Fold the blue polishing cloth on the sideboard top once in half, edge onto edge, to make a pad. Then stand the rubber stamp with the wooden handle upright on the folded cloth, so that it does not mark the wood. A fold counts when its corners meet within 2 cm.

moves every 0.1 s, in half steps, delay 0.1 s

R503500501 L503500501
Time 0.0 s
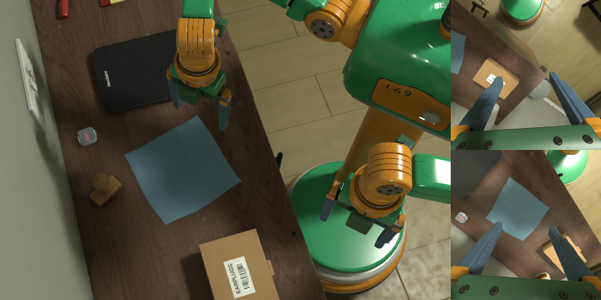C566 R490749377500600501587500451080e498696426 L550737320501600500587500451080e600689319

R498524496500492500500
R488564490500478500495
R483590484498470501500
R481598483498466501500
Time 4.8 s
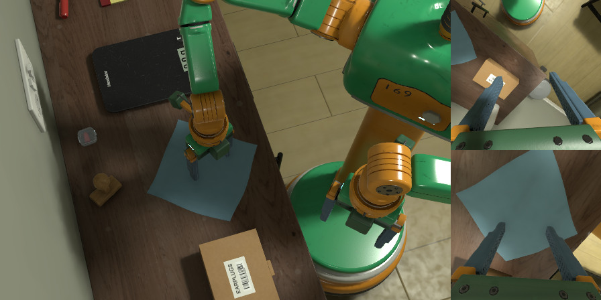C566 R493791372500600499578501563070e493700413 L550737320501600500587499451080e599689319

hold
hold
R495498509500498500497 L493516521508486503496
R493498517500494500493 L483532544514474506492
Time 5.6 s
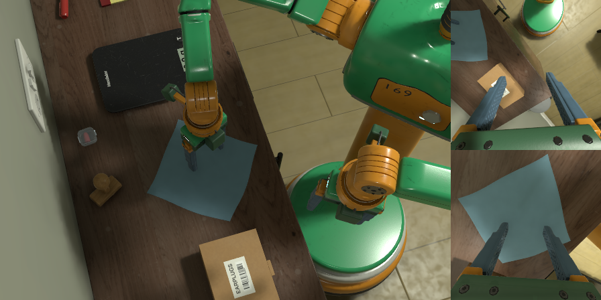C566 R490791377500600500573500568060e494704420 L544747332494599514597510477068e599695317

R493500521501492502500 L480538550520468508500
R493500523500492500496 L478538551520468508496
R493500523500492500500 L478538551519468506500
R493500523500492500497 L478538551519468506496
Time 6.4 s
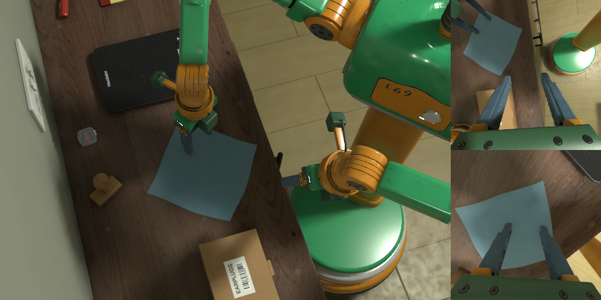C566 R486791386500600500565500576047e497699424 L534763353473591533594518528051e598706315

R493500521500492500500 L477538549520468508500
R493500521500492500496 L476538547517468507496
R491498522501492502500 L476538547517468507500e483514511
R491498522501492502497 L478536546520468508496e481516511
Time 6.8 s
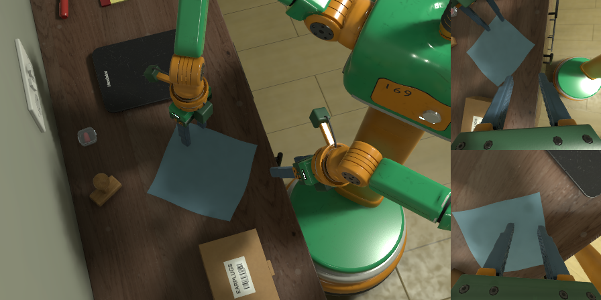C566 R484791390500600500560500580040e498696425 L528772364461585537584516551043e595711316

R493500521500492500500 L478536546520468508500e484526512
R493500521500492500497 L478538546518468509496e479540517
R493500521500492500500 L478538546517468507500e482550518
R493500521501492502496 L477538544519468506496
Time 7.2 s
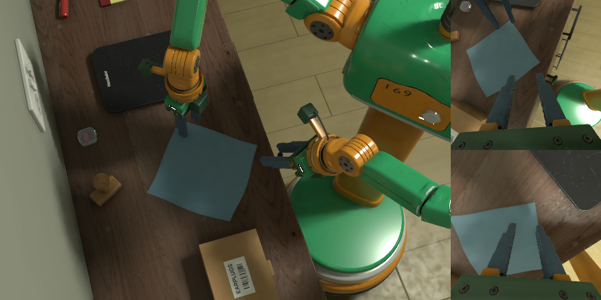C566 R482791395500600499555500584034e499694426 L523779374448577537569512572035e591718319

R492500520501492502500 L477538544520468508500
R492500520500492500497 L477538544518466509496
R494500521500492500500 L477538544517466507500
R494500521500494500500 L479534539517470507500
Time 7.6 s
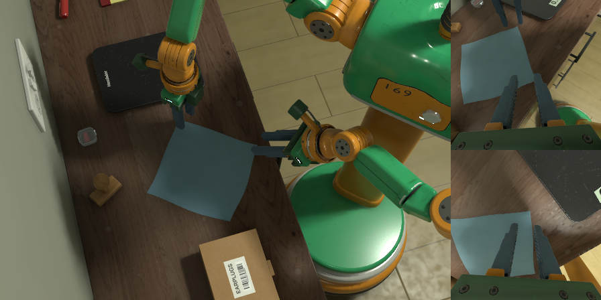C566 R480791399500600500550500587027e500693427 L518788383437570534549503587027e590736326

R495500513500496500500 L488522526510480506500
hold
L502500499500498500500
hold
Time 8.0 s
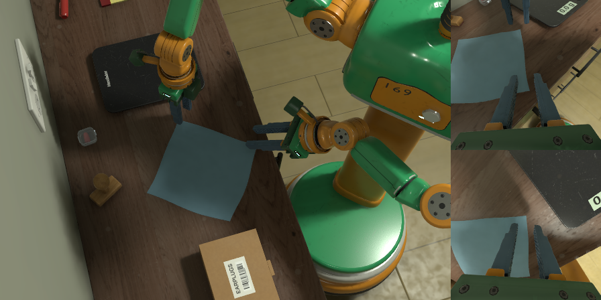C566 R479791401500600500548500588027e500693428 L516790387432567531541500591027e591743331

hold
hold
hold
R504498500 L504500503
hold
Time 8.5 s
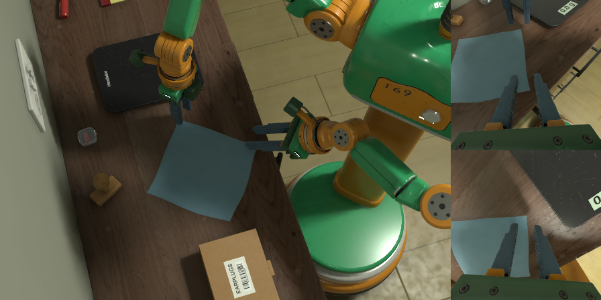C566 R479791401500600500548500588027e500693428 L516790387432567531541500591027e591743331

R504500500 L504500500
hold
hold
hold
R500524500 L500520500
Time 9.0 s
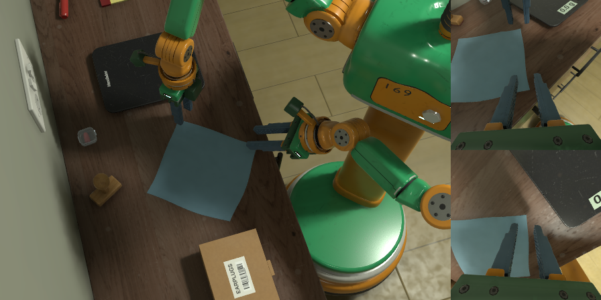C566 R479791401500600500548500588027e500693428 L516790387432567531541500591027e591743331

R499546498 L496540502
R503540496 L495538503
R507522497 L496526502
R508512498 L499514503
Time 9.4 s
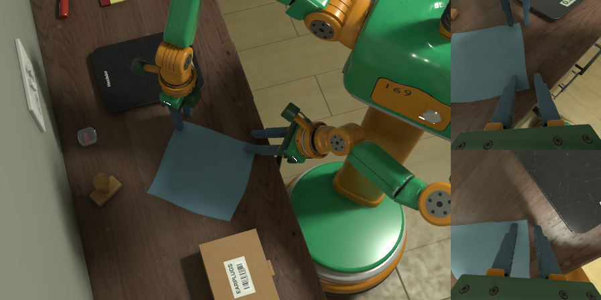C566 R479799400501600500548500588027e498700427 L515797387432567531541500591027e592746334

R508508498 L501510502
hold
R502508499
hold
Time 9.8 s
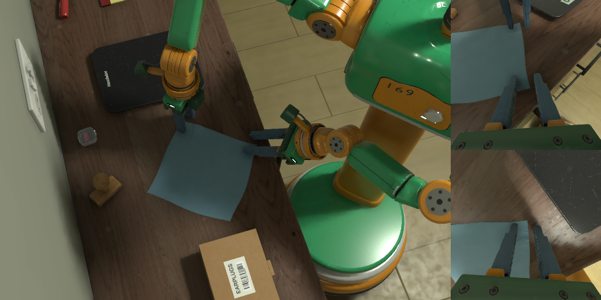C566 R480800400499600500548501588027e497700427 L514797387431566531542501591028e592746334

hold
R502504499502500499493 L499508498501500497492
R503504496502500499488 L500504496501500497487
R502502495 L500504496
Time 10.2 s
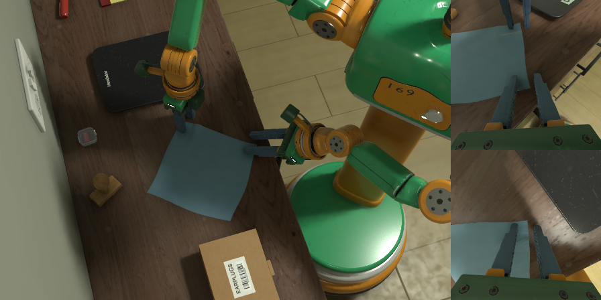C566 R480800399499600500548501588017e497700427 L514797387431566531541501591016e592746334

R503502496499500498493 L501504497501500497493
R500502496 L502504495
R500502496502500499497 L501504493499500498497
R498502492 L499504489
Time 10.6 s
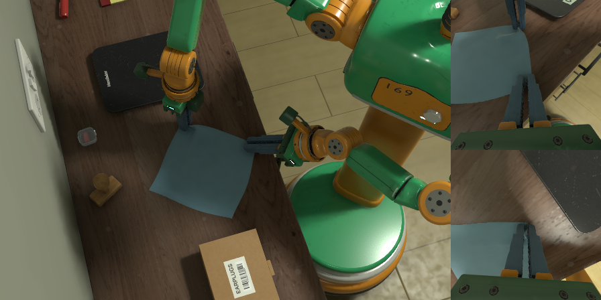C566 R480799399500600500548500588003e497701427 L514797386432566531542500591003e592746333

R497502488500500500505 L497504488499500498505
hold
hold
hold
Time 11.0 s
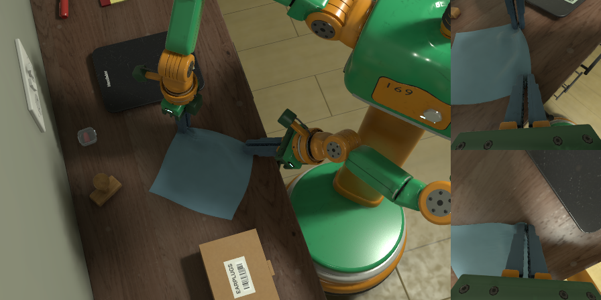C566 R479800397500600500548500588005e497702427 L513797385432566531542500591005e591745333

R500502500500500500495 L501504497499500498495
hold
hold
hold
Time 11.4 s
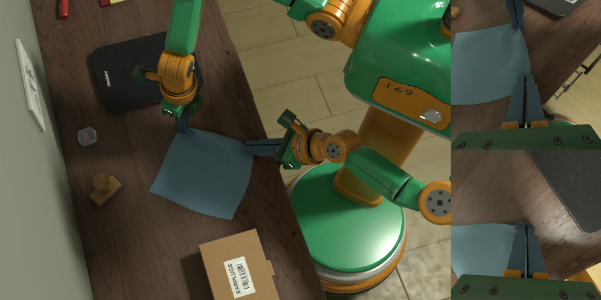C566 R479800397500600500548500588002e497702427 L513797385432566531542500591003e591745333

R500496496 L502496495
R497482490 L498484487e495482489
R496468482 L494470478e491470482
R492460470 L492460470e492462475
R496466473 L494464474e495468480
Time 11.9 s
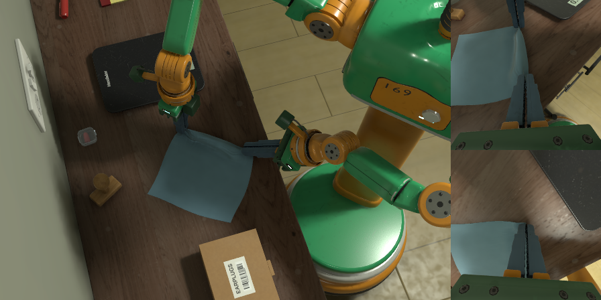C566 R478795394500600500548500588002e497701427 L512793381433567531542500591002e590739329

R499482485 L498480487e497484493
R501496497 L501496497e498496501
Le498500501
hold
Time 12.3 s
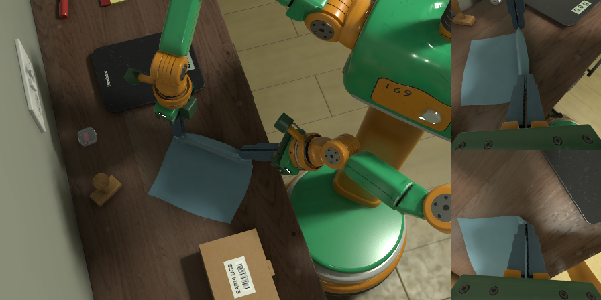C566 R477792391500600500549500587002e497701427 L511790378433567531542500591002e590737328

hold
R495478476500498500500 L493478477
R486462453 L486462453
R484466448500498500500 L484466448
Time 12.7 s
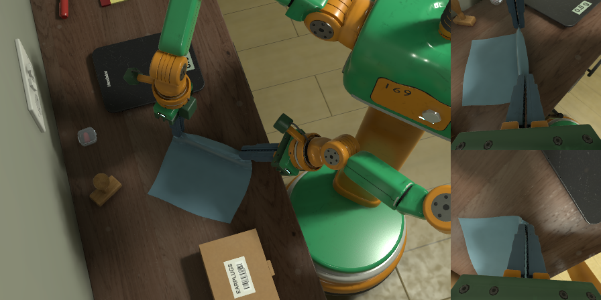C566 R476789388500600500548500588002e496705427 L510787375433567531542500591002e590733325

R483480455499500503500e496614497 L484480454
R483492460 L487494460
R485506456 L487508460e495478498
R489520454 L488520457e491488504
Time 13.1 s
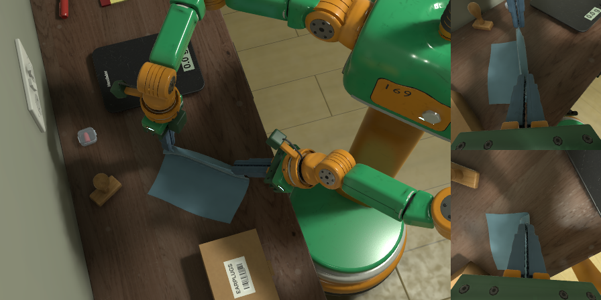C566 R472786378501600500548500588002e496727422 L506784365433567531542500591002e589727323

R490530456499500503500 L490530461e489498510
R492530466 L492530470e490506512
R497518484 L497516484e493506508
Le497502504
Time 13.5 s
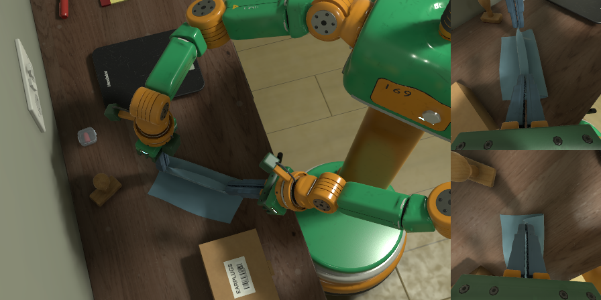C566 R470792370501600500548500588002e496734414 L503790358433567531542500591002e588727324

L505500502
hold
hold
R501498493 L503498496
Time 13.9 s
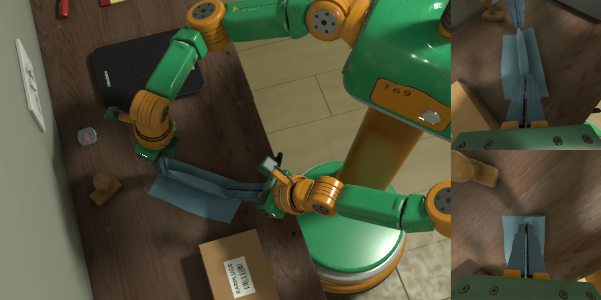C566 R470792370500600500548500588002e496734414 L503790357433567531542500591002e588727324

R498500487 L499500489
R497508484 L497510486
R497518484 L497518486
R497520486 L498520487
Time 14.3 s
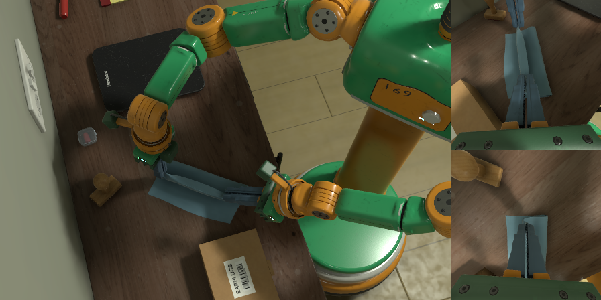C566 R469793368500600500548500588002e496736410 L502791355433567531542500591002e588730325

R499516489 L499518489
R502508495 L502510495
R502502499
hold
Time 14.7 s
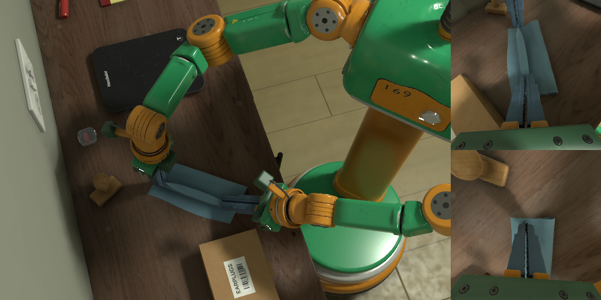C566 R468796366500600500548500588002e496737408 L501795353433567531542500591002e589733326

hold
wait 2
L505498502
hold
hold
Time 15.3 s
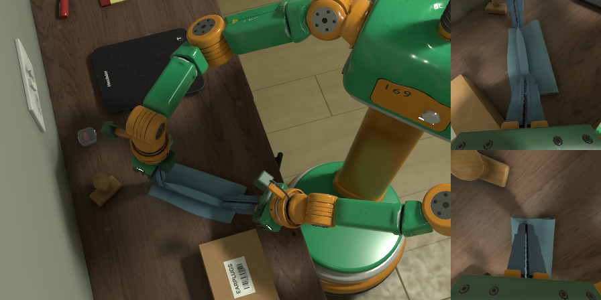C566 R468796366500600500548500588002e496737408 L502794353433567531542500591002e589733326

hold
R503500501500500500510 L504498503501500502510
hold
hold
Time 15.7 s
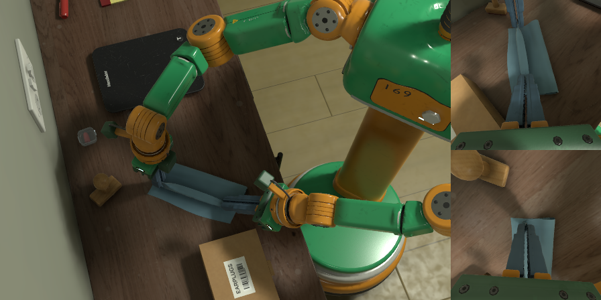C566 R468797366500600500548500588012e496737408 L502794353432567531542500591012e589733326

hold
R502494499500500500505 L504494498500500500505
R500488496 L502488495
R501476493500500500510 L501476493500500500510
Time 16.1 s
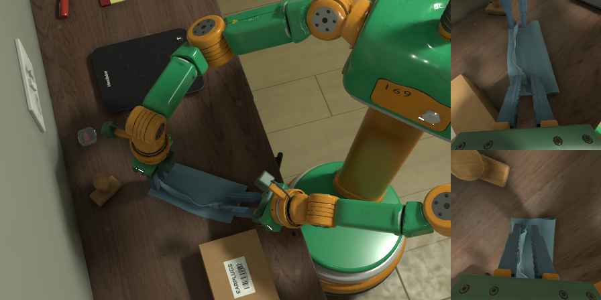C566 R468796365500600500548500588017e496736407 L502794352432567531542500591017e589733326

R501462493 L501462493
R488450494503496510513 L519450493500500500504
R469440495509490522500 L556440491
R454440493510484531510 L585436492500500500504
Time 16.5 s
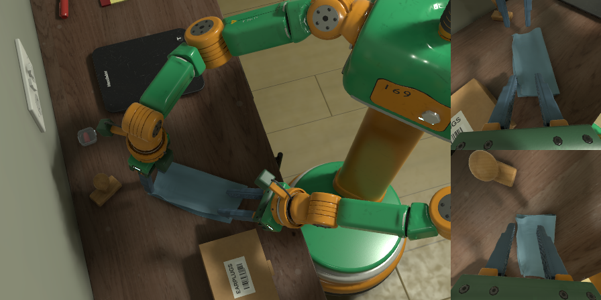C566 R465787363496600502546501589040e495733405 L504785350432567531542500591031e593723319

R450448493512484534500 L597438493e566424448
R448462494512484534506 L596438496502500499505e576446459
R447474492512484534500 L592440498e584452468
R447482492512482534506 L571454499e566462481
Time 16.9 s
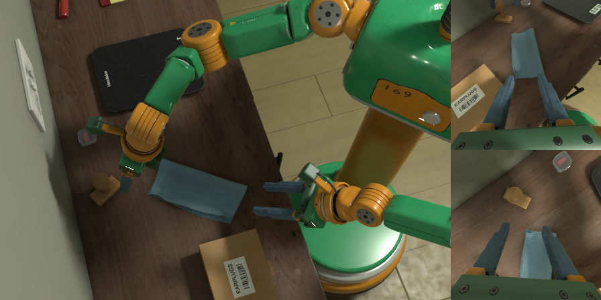C566 R454777362472596509535501594056e494730400 L523771347432567530541500591040e609710309

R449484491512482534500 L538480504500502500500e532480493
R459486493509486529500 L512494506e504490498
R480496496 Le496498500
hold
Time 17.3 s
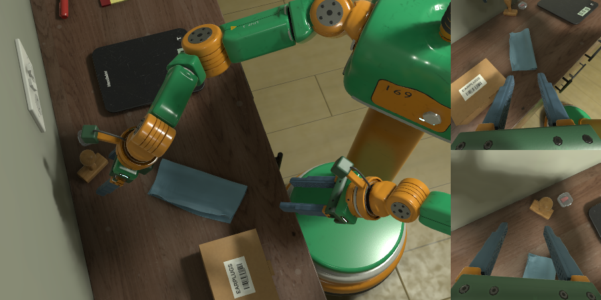C566 R444774360452587512524499597062e494729399 L529767347432567531542501591040e613707308

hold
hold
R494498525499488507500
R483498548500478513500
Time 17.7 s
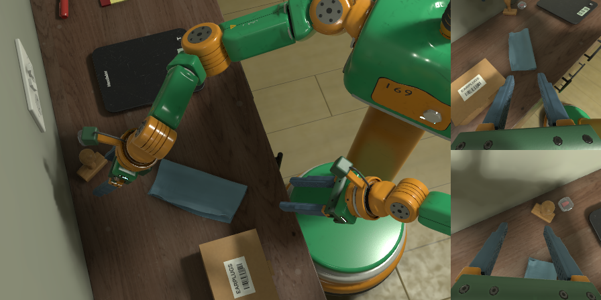C566 R444775360451586511523500597062e494729402 L530767347432567531542500591040e613707308

R480496559501474515500
R482498555503474514500
R483512544503478512500
R484526530502484508500
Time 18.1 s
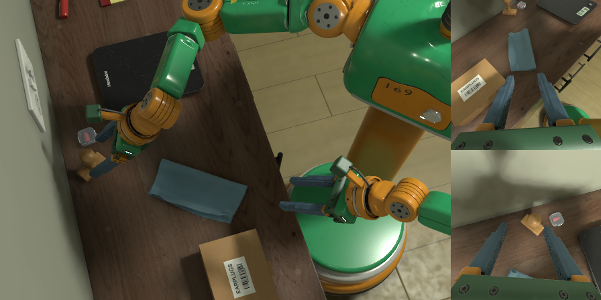C566 R439774372440580502503500600062e494723419 L529767347432567531542500591040e613707308

R481540516
R478548504500498500496
R472550498500500500500
R470546499
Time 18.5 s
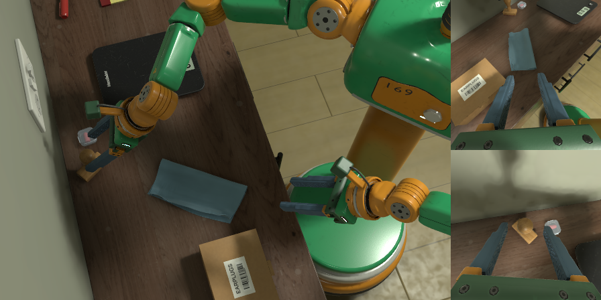C566 R434783375439579499498500600058e495726419 L530767347432567531542500591040e613707308

R482526500
hold
hold
R504498500498500501460
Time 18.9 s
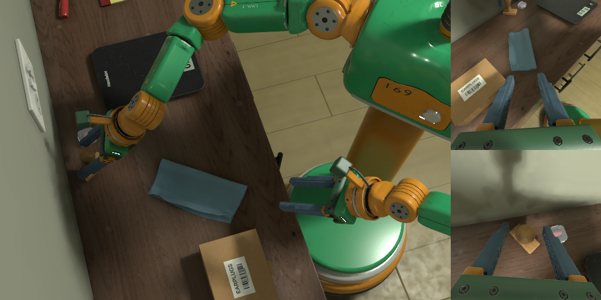C566 R430788375439579499498500600058e495729417 L529767347432567531542500591040e613707308

R503500501500500500460
R503500501500500500460
R503498501500500500463
hold
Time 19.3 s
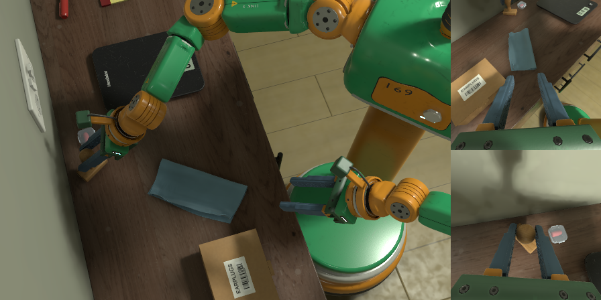C566 R430788375439579499498500600030e495729417 L529767347432567531542500591040e613707308

hold
R503494501
R503476501
R504456503
R504448503
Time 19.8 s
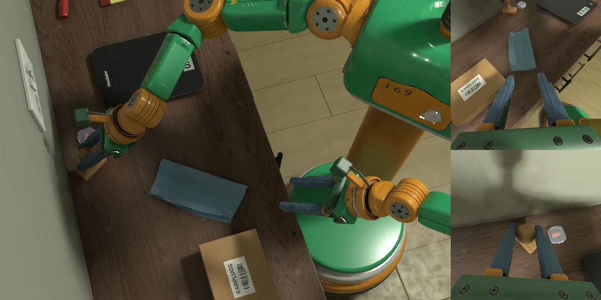C566 R430784374439579499498500600030e494726418 L529767347432567531542500591040e613707308

R504450503
R503468501
R503488501
hold
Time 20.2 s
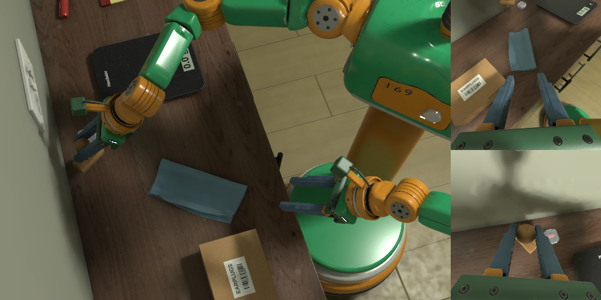C566 R430777374439579499498500600030e494724419 L530767347432567531542500591040e613707308

hold
R542500495500516500500
R579500488500532500500
R595498485500538500500
R595500485502540499500
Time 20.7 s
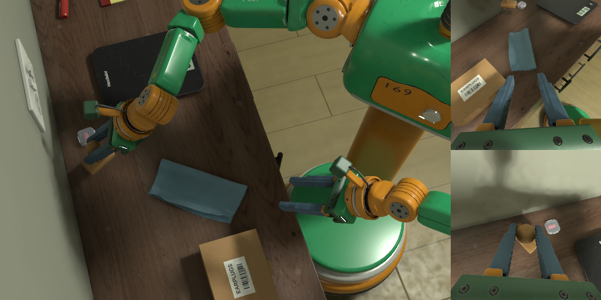C566 R441777373439579507512500599030e494727415 L529767347432567531542500591040e613707308

R596502487502540499500
R596502487501540497500
R587502487499536498500e500508440
R576502487501530497500e487466446
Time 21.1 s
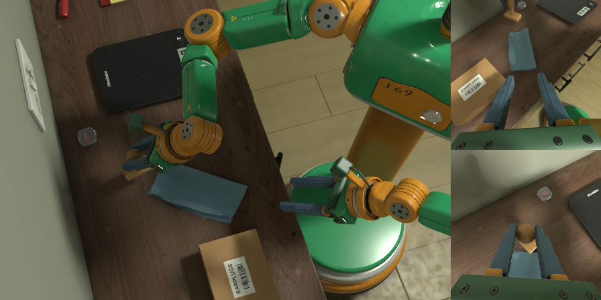C566 R460778369443579524539500592030e495733404 L529767347432567531542500591040e613707308

R573502491501530497500e486444444
R581502492501534497500e495442436
R587506491501536497500e505454429
R572526492501532497500e513482440
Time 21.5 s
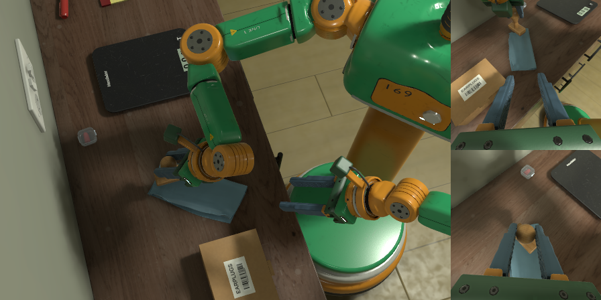C566 R476778366449578536558501581030e494723391 L529767347432567531542500591040e613707308

R555546493501524497500e517498452
R530542497499512498500e512502470
R511524499e505498487
R504514503
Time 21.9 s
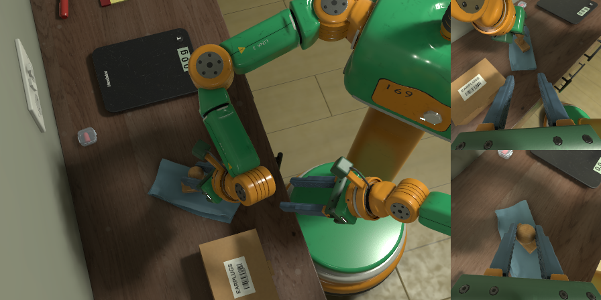C566 R485786364455578543569500572030e496723384 L530767347432567531542500591040e613707308

R503508501
R503504501
hold
hold
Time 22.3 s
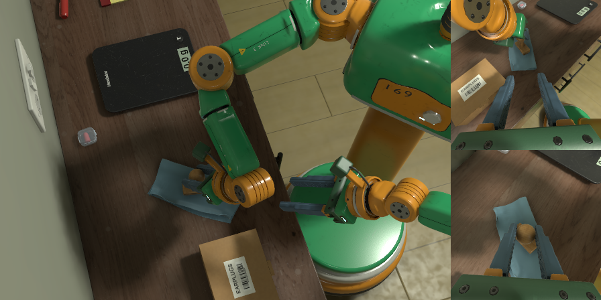C566 R485788364455579542569500572030e496723384 L530767347432567531542500591040e613707308

hold
R503500501500500500530
hold
hold
hold
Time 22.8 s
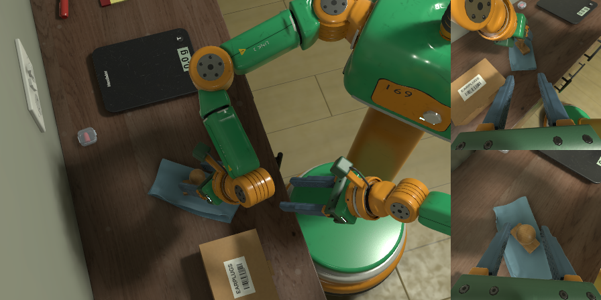C566 R485788364456579542569500572060e496723384 L529767347432567531542500591040e613707308

R504492500
R514466491e502474486
R523442482e504450476
R526430481e508444471
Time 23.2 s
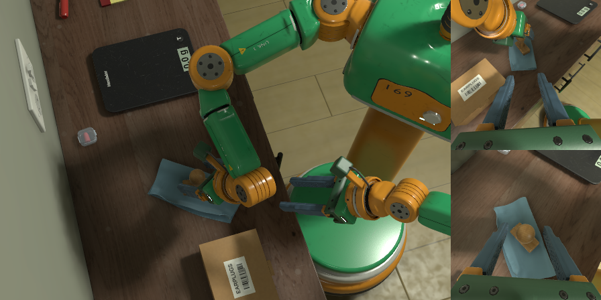C566 R487783362456579542569500572060e497718382 L529767347432567531542500591040e613707308

R526428481503500501500e514444473 Le498496501
R526428481e516442474
R525434483e518446478
R515460490e513470485
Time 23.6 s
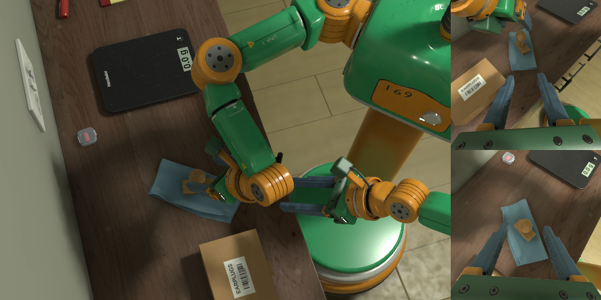C566 R492768357455579542569500573060e499706377 L530767347432567531542500591040e613707308

Re507488492
hold
hold
R504498503
